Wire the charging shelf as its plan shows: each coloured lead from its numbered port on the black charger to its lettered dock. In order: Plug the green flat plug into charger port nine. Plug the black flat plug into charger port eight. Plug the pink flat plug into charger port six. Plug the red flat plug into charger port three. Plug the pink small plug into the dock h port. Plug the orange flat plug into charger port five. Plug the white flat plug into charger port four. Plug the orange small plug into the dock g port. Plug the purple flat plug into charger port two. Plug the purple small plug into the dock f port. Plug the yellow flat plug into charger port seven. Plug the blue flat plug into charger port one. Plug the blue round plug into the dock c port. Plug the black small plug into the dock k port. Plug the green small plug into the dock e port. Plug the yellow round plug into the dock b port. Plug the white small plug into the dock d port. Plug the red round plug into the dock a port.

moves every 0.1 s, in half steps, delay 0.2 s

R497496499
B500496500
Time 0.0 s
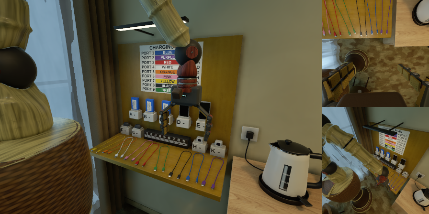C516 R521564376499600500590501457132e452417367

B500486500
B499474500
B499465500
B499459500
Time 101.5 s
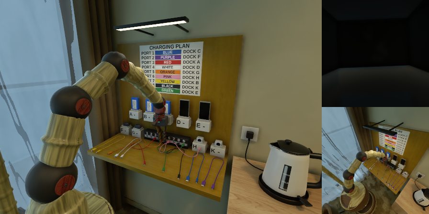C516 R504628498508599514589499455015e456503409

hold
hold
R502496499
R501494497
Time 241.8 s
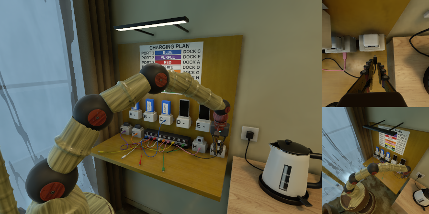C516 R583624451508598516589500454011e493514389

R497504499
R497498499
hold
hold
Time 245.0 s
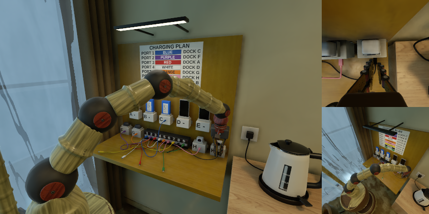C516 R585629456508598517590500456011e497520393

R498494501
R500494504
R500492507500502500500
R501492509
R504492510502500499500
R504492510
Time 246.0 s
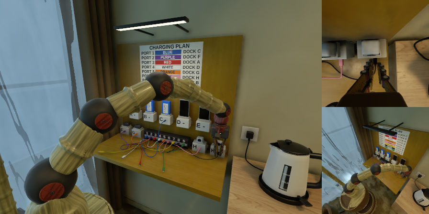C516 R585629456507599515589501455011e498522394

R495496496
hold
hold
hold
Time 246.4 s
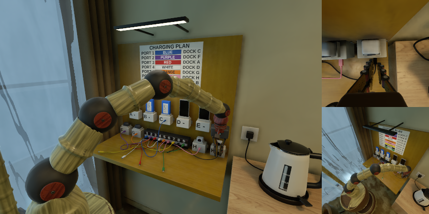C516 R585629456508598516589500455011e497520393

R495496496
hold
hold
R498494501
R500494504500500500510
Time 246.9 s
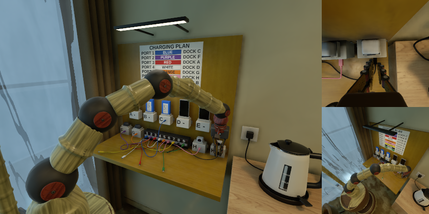C516 R585629456508598517589500455011e497520393

R502496506500500500509
hold
hold
hold
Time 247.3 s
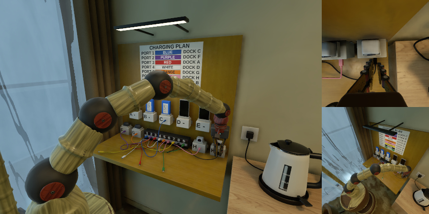C516 R585629456508598516589501455011e497521393

hold
hold
R495494496
R494490494
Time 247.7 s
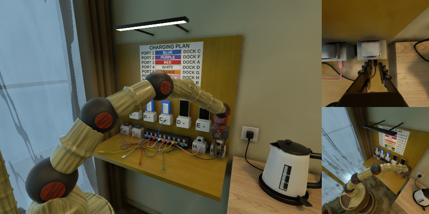C516 R586629457508598516589500455020e497521394

R494466490
R489442483
R480434465
R466444443500502500505
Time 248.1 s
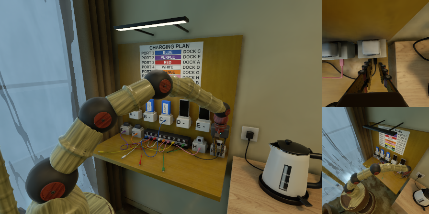C516 R585625455508598517589500455020e495517391

R454458427500510500500
R442470423500520500517
R435484446498538501500
R436494470498554501522
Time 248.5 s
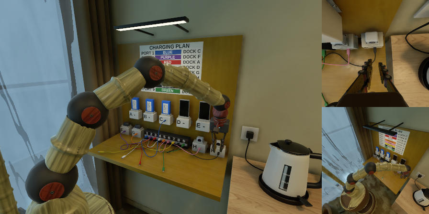C516 R579615444509598517588500452020e488507384

R438502487499560503500
R440502491499560503511
R441502493498560501500
R440500495500560500500
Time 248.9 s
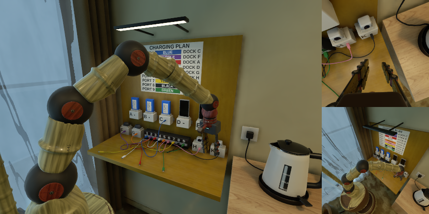C516 R564614436515598512561501421047e474496379

R441500497500560500500
R443500496501560502500
R444502498501560502500
R444502498499560503500
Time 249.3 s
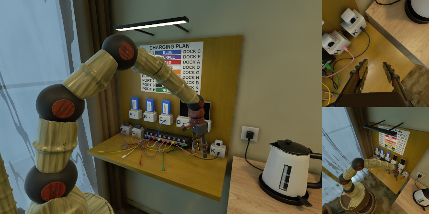C516 R552615435519598504520500402050e465492379

R442502499499560503500
R443500500501560502500
R442500499500560500500
R442502499500560500500
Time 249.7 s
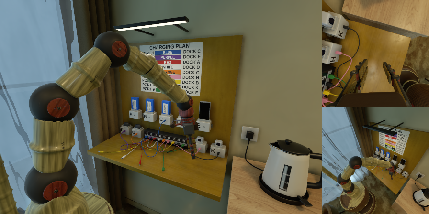C516 R540616435518598496475500403050e460491381

R444502498501560502500
R444502498501560502500
R444502498501560502500
R442502499501560502500
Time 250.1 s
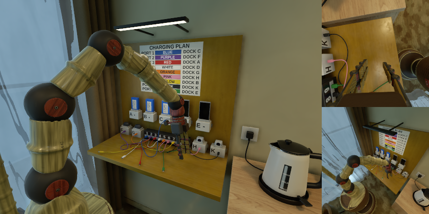C516 R528617435515598488435500424050e456490382

R442502499501560502500
R444502498501560502500
R445502499501560502500
R448504500499556503500
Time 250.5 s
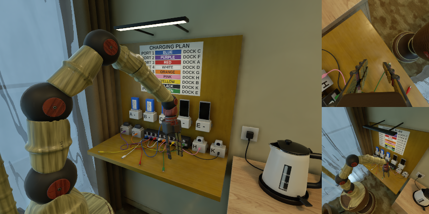C516 R516618435508598483408501460050e453489382

R456516502499548503500
R467530504500540500500
R483534506500524500500
R496530505501508502500
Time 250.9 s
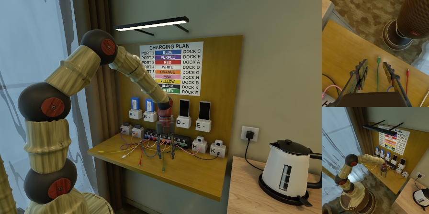C516 R506621435501598481400500498050e452490384

R501518502
R499506498
hold
R499496498
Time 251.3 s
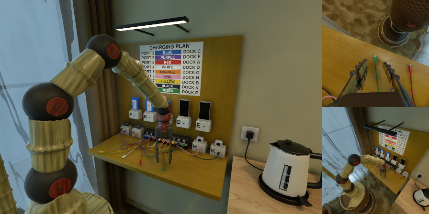C516 R505627436499598481400500505050e454492386

hold
hold
hold
hold
hold
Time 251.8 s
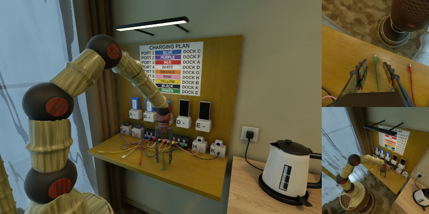C516 R505627436499598482400500505050e454492386

R498520497502504499472
R498542497502506499500
R499544498500504500500
R502530499
R499514498
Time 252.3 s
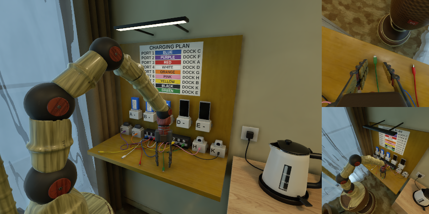C516 R504634436498598482400500508045e456495389

R495508496500500500462
hold
hold
R493504497499500503500
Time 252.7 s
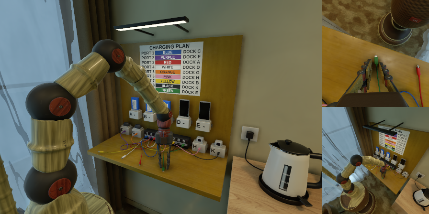C516 R505635436500598482400502509014e456496389

R493504497
hold
hold
hold
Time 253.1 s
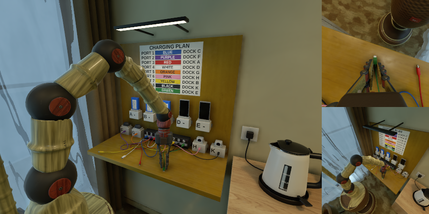C516 R505635436500598482400501509011e456496389

R495474496
R496444498499496503500
R508422502500482500500
R520426502500466500500
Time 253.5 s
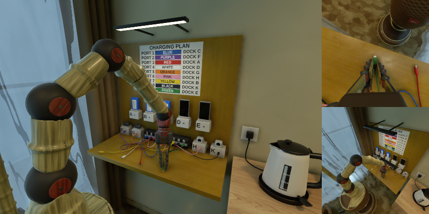C516 R505632436499598482400501508011e456495389

R531442504500450500500
R536462505497442499500
R539472509499438498500
R539472509499436498500
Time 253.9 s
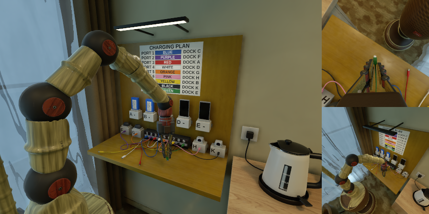C516 R509619437504598483402500479011e452490384

R538470507499436498500
R538470507499438498500
R536470505499438498500
R539470506500436500500
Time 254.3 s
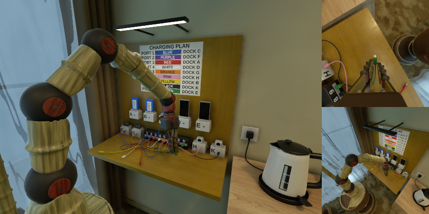C516 R518613439512598486423500437011e452489382

R538470507500436500500
R538472507499438498500
R538470507501438497500
R538470507501438497500
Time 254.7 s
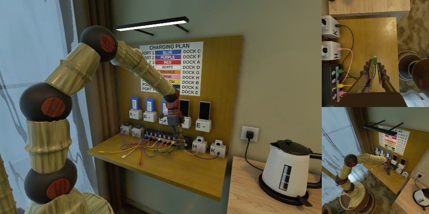C516 R527608441517598493460500408011e452487380

R538470507499436498500
R538472507499436498500
R538470507499438498500
R536470508499438498500
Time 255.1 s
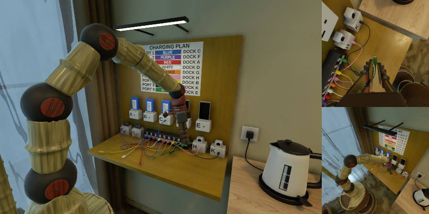C516 R535602443519598501507500400011e454486378

R535470506500436500500
R535470506500436500500
R536472508499436498500
R538472511499438498500
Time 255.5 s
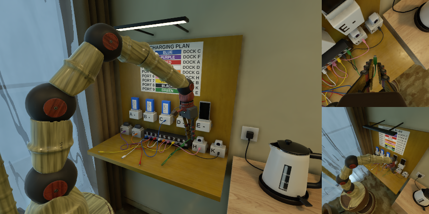C516 R543596445516598510552500414011e457487377

R542474525499444498500
R546478542502452499500
R543490556502468499500
R536496560501486497500
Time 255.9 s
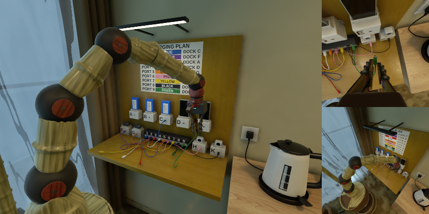C516 R552591449511598515583500445011e464489378

R523498552
R515496538502500499500
R506496517
R503496505
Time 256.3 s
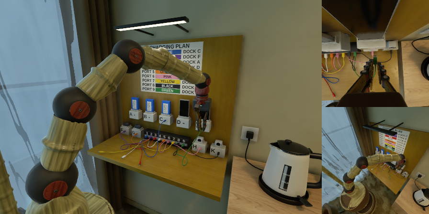C516 R560591461509598516589499454011e473496386

hold
R497496499
hold
hold
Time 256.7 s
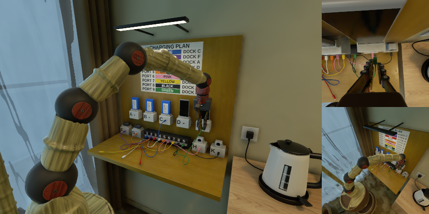C516 R561591463509598517588500453011e474497388

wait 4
R502496506498500501500
R503496512496500500500
R503498512496500500500
R501498509
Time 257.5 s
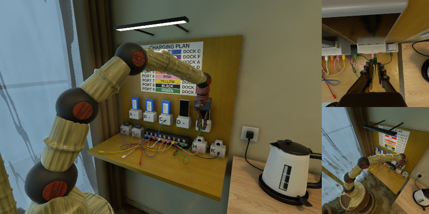C516 R562591464509598516588500453011e475498389

R500496504
R500496504500498500500
R502494506
R501494509500498500500
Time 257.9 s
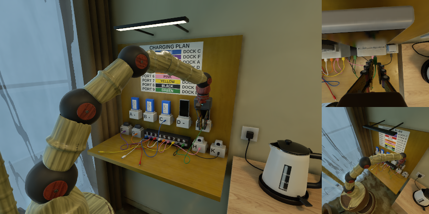C516 R563591466508599514589499454011e477500391

R502494511
R503494512502498499500
R503494512
R503494512
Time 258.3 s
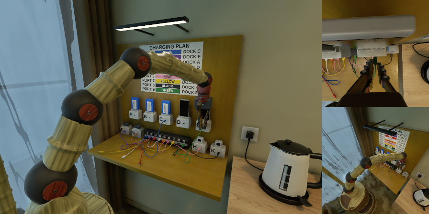C516 R563591466507599513589500455011e478501392

R503494512
R501492509
R501494509
R501496509
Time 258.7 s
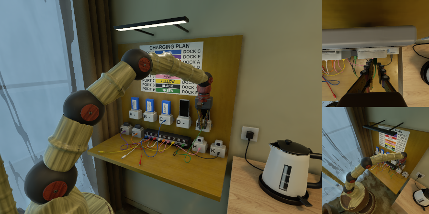C516 R563591467507599512589500455011e479502393

R498496501
R495496496505502497500
R494496494
hold
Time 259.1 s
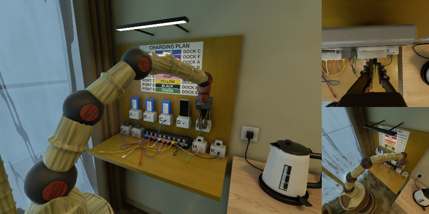C516 R563591467507599513589500455011e479502393

hold
R497496499
R499496503500500500510
R500496504500500500509
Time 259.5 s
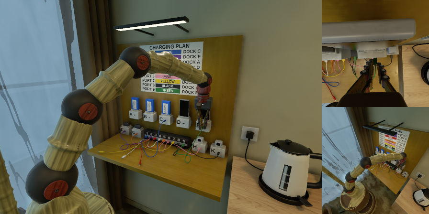C516 R563591467508599515589500454011e477501392

hold
hold
hold
hold
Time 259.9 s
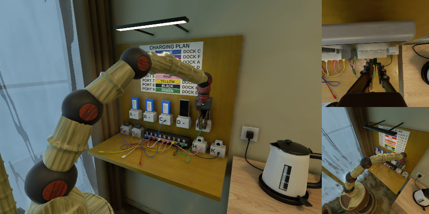C516 R563591467508599514589500454012e478501392

R496494498
R495492496
R494490494
R492468491
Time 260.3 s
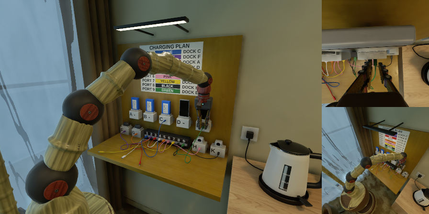C516 R563591468508599514589500454020e478501392

R490444485
R478440462
R462460436500498500505
R441482429500492500500
